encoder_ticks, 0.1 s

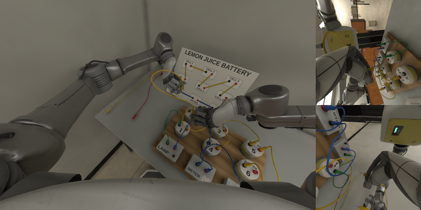R joints 66 92 -101 142 -15 21 0, 378 -134 223, 54 64 -55, -77 64 1, 0, tips 18 41 123, 19 60 124, 7 48 68, -11 46 60. L joints 71 20 -63 61 -47 105 12, 500 -98 229, -37 -74 -56, 89 -45 0, 0, tips 18 -39 122, 19 -61 123, 7 -49 68, -12 -46 60. Torso joints 778. Base. Camera 129 0 617, 59 2 -81, 4 -100 0
2798,3098,896,3660,1880,2286,2046,0,18,41,123,19,60,124,7,48,68,-11,46,60,2856,2272,1333,2737,1511,3244,2190,0,18,-39,122,19,-61,123,7,-49,68,-12,-46,60,778,0,0,2048

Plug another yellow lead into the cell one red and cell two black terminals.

2683,3050,929,3649,1898,2203,1968,0,18,54,118,21,48,118,7,49,69,-11,46,61,2855,2273,1333,2738,1511,3242,2190,0,19,-51,117,21,-52,117,7,-48,68,-12,-46,60,778,0,0,2048
